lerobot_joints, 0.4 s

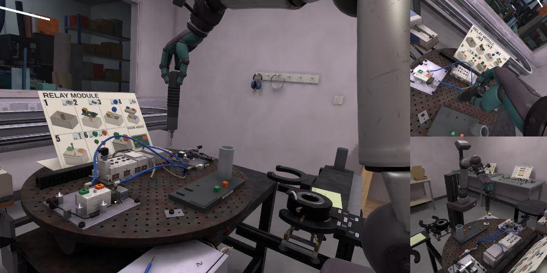R joints 25 18 -12 62 16 64 -21, 557 -265 1243, 0 0 -100, 96 -28 0, 24, tips 15 28 124, 24 66 125, 6 68 126, -11 43 56, -22 42 51. Torso joints 646. Base. Camera 224 356 1237, 34 -92 -21, -93 -36 9
{"j1.pos": 24.9, "j2.pos": 18.5, "j3.pos": -11.9, "j4.pos": 62.4, "j5.pos": 16.5, "j6.pos": 64.5, "j7.pos": -20.9, "grip.pos": 25, "thumb_x.pos": 14.6, "thumb_y.pos": 27.6, "thumb_z.pos": 124.2, "index_x.pos": 24.1, "index_y.pos": 66.1, "index_z.pos": 124.9, "middle_x.pos": 6.0, "middle_y.pos": 68.0, "middle_z.pos": 125.6, "ring_x.pos": -10.5, "ring_y.pos": 43.1, "ring_z.pos": 55.8, "little_x.pos": -22.2, "little_y.pos": 42.0, "little_z.pos": 50.9, "t1.pos": 645.7, "forward.pos": 0.0, "left.pos": 0.0, "turn_left.pos": 0.0}

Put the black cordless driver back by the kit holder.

{"j1.pos": 36.0, "j2.pos": 21.1, "j3.pos": -15.6, "j4.pos": 59.5, "j5.pos": 25.2, "j6.pos": 68.5, "j7.pos": -33.1, "grip.pos": 10, "thumb_x.pos": 15.9, "thumb_y.pos": 46.5, "thumb_z.pos": 118.3, "index_x.pos": 22.1, "index_y.pos": 58.1, "index_z.pos": 121.9, "middle_x.pos": 6.2, "middle_y.pos": 57.7, "middle_z.pos": 121.5, "ring_x.pos": -10.7, "ring_y.pos": 43.3, "ring_z.pos": 55.5, "little_x.pos": -21.5, "little_y.pos": 41.3, "little_z.pos": 50.8, "t1.pos": 646.2, "forward.pos": 0.0, "left.pos": 0.0, "turn_left.pos": 0.0}
